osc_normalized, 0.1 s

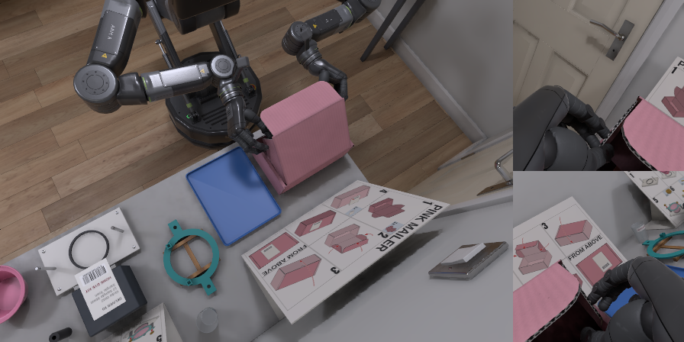R 594 -129 124, 79 48 -37, 57 -81 16, 26, tips 15 26 125, 24 67 126, 6 67 125, -10 41 66, -21 39 60. L 593 94 128, 81 -45 -36, -53 -83 -16, 3, tips 18 -39 124, 22 -60 127, 4 -55 126, -12 -50 121, -27 -51 109. Base. Camera 822 -371 851, -22 23 -95, 50 86 9

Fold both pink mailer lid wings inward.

[-0.029, -0.004, 0.011, 0.000, 0.000, 0.000, 0.48, 0.000, 0.000, 0.000, 0.000, 0.000, 0.000, 0.000, 0.000, 0.000, 0.000, 0.000, 0.000, 0.000, 0.000, 0.000, 0.000, 0.009, -0.002, 0.000, 0.000, 0.000, 1.00, 0.000, 0.000, 0.000, 0.000, 0.000, 0.000, 0.000, 0.000, 0.000, 0.000, 0.000, 0.000, 0.000, 0.000, 0.000, 0.000, 0.000, 0.000]
